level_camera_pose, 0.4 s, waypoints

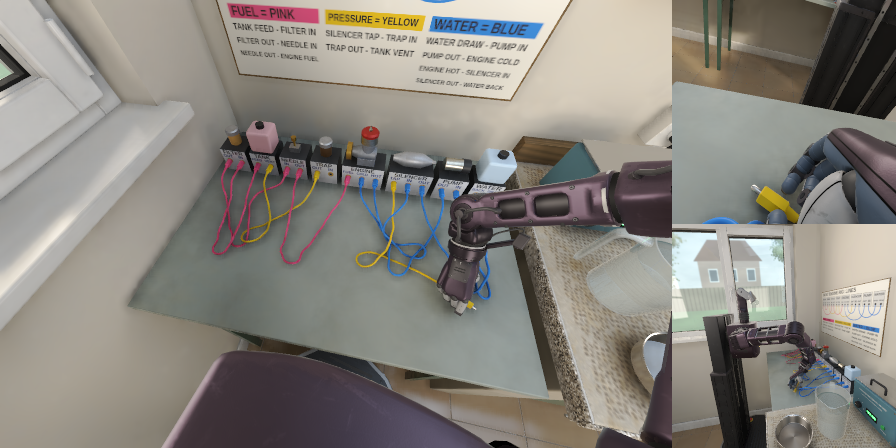R 272 517 152, 38 92 -13, -55 11 -83, 7, tips 15 25 90, 15 54 92, 5 36 62, -8 34 56, -18 33 50. Base. Head 23 56. Camera 526, 0 83 56, 100 0 0
R568629288538592487445511417007t500500500i500500500m500500500r500500500l500500500 B500500500 E500500

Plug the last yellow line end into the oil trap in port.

R568632288538592487445511417007
